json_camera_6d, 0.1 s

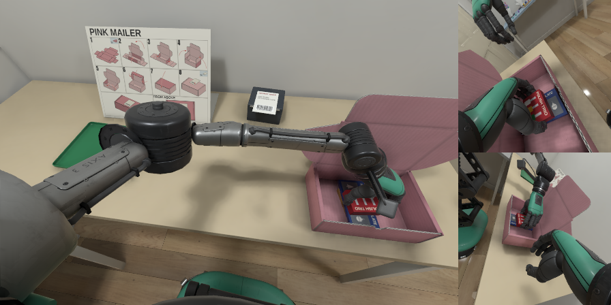R 532 102 360, -4 58 81, -83 -47 29, 27, tips 15 26 124, 21 68 125, 4 68 125, -12 69 121, -27 71 109. L 330 121 471, 3 62 79, -100 -1 5, 65, tips 15 -6 124, 21 -87 125, 4 -87 125, -12 -87 122, -27 -83 109. Base. Head 12 45. Camera 1284, -3 -61 -79
{"right": {"position": [0.532, 0.102, 0.360], "rotation": [-0.549, 0.668, -0.502, -0.835, -0.467, 0.291], "gripper": 0.027, "thumb": [0.015, 0.026, 0.124], "index": [0.021, 0.068, 0.125], "middle": [0.004, 0.068, 0.125], "ring": [-0.012, 0.069, 0.121], "little": [-0.027, 0.071, 0.109]}, "left": {"position": [0.330, 0.121, 0.471], "rotation": [-0.039, 0.788, -0.614, -0.999, -0.013, 0.047], "gripper": 0.065, "thumb": [0.015, -0.006, 0.124], "index": [0.021, -0.087, 0.125], "middle": [0.004, -0.087, 0.125], "ring": [-0.012, -0.087, 0.122], "little": [-0.027, -0.083, 0.109]}, "base": [0.000, 0.000, 0.000], "head": [0.208, 0.787]}

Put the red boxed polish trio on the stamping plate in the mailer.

{"right": {"position": [0.532, 0.102, 0.360], "rotation": [-0.549, 0.668, -0.502, -0.835, -0.467, 0.291], "gripper": 0.027, "thumb": [0.015, 0.026, 0.124], "index": [0.021, 0.068, 0.125], "middle": [0.004, 0.067, 0.125], "ring": [-0.012, 0.068, 0.121], "little": [-0.027, 0.071, 0.109]}, "left": {"position": [0.330, 0.122, 0.473], "rotation": [-0.039, 0.788, -0.615, -0.999, -0.013, 0.047], "gripper": 0.068, "thumb": [0.015, -0.005, 0.124], "index": [0.021, -0.088, 0.125], "middle": [0.004, -0.089, 0.125], "ring": [-0.012, -0.088, 0.122], "little": [-0.027, -0.085, 0.109]}, "base": [0.000, 0.000, 0.000], "head": [0.208, 0.787]}
